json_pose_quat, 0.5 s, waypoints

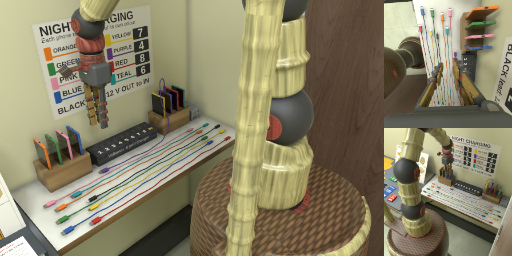R 546 111 222, 0 3 -100, 100 -1 0, 27. Base. Camera -239 533 695, 60 -62 -51, -72 -70 0
{"arm": {"position": [0.546, 0.111, 0.222], "rotation": [0.011, -0.710, -0.704, -0.011], "gripper": 0.027}, "base": [0.000, 0.000, 0.000]}

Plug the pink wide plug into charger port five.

{"arm": {"position": [0.546, 0.193, 0.208], "rotation": [0.000, -0.710, -0.704, -0.001]}}
